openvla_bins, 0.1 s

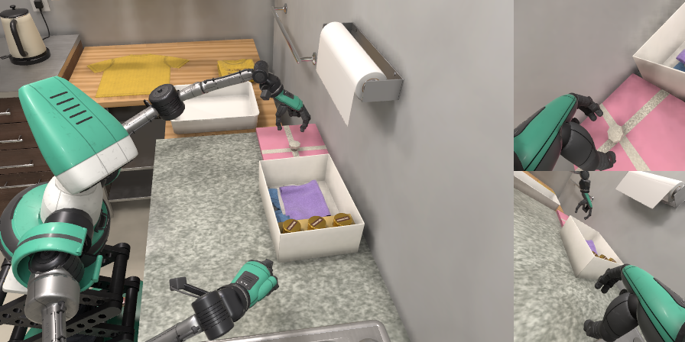R -2 260 893, 18 53 83, 48 -78 40, 54, tips 15 12 124, 24 81 126, 7 81 125, -10 40 66, -21 39 60. L 117 -151 1390, 1 77 64, -100 -3 4, 61, tips 15 -9 124, 23 -85 125, 6 -85 125, -10 -40 67, -21 -39 60. Base. Camera 890, 0 -77 -64

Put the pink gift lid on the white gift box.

128 128 128 128 128 128 143 128 128 128 128 128 128 128 128 128 128 128 128 128 128 128 131 133 132 128 128 129 162 128 128 128 128 128 128 128 128 128 128 128 128 128 128 128 128 128 128
